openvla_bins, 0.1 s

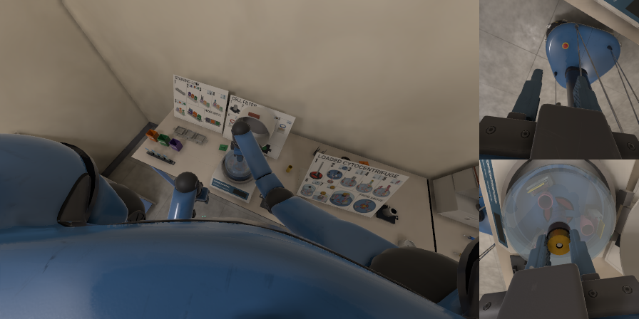R 3 -18 857, -1 47 88, 16 -87 46, 29. L -176 184 733, 0 47 88, 99 13 -7, 44. Base. Camera 955, 0 -47 -88

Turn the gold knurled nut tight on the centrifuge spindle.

128 127 128 128 145 160 0 128 128 128 128 128 128 119 128 128 128
